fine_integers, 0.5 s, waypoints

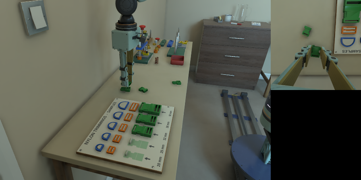R 883 336 70, 0 -1 -100, 14 99 -1, 33. Camera 605 1148 484, 25 -84 -48, -96 -28 1
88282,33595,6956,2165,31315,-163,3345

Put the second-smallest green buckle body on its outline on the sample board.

80766,51312,6984,828,31447,36,2777
